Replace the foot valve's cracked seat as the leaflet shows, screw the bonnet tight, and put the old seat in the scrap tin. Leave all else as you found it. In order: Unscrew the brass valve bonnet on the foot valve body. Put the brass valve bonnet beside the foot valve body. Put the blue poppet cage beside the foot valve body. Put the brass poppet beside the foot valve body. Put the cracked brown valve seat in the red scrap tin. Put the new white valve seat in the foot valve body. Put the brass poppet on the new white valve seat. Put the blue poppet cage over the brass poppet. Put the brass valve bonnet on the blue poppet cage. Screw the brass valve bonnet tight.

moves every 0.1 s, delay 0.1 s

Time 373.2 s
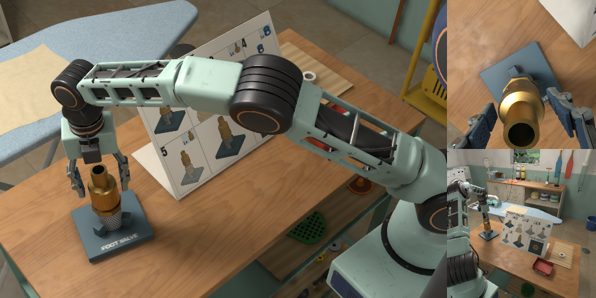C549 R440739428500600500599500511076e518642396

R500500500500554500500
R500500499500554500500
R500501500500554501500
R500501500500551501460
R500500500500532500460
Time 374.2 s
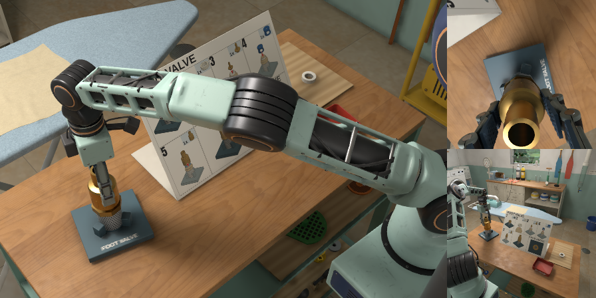C549 R440739428500600500544500410058e516645390

R500500501500476500490e500500501
R500500501500456500500
R500499501501448500500
R500499501501446500500
R500499501500445500500
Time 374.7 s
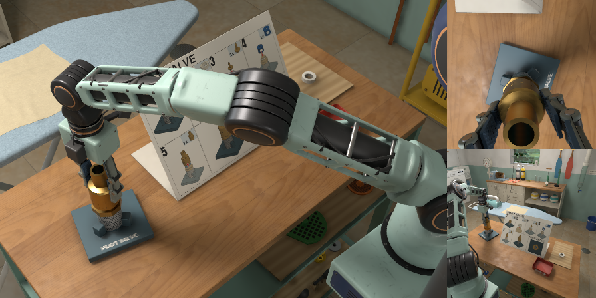C549 R440739428500600500590500456058e516644391

R500499501500446499500
R500499501500445499500
R500499501500446499500
R500499501500446499500
R500499501500446499500
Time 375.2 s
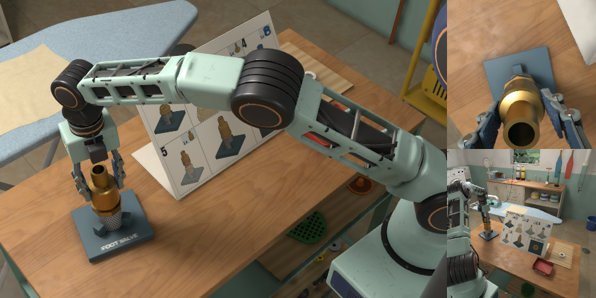C549 R440739428500600500583500555058e518642398

R500499501500445499500
R500499501500445500500
R500499501500446500500
R500499501500446500500e503499507
R500499501500446500500
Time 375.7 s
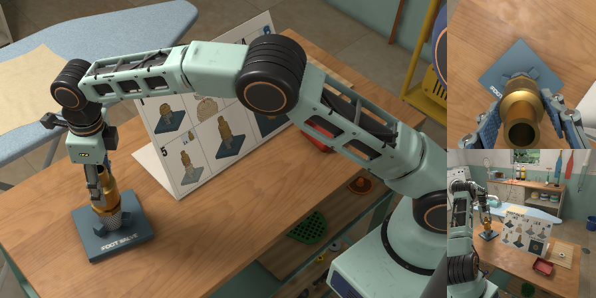C549 R440739428500600500493500600058e520641405

R501499501500446500500
R501499501500445500500
R501499501500445499500
R501499501501446499500
R501499501500450499500
